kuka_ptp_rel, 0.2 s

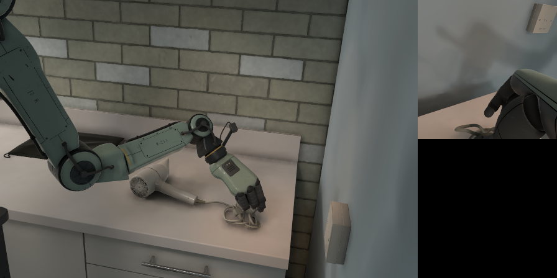R joints 40 16 84 -40 -80 104, 453 -491 73, 31 -32 -90, -71 -70 0, 21, tips 19 28 149, 20 84 150, 8 52 90, -14 48 80. Torso joints 761. Camera -589 -576 671, 91 19 -37, 23 -97 4

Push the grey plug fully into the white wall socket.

PTP_REL {A1 -0.91, A2 3.31, A3 -7.64, A4 -1.15, A5 0.12, A6 4.99}
GRIP(20.0)
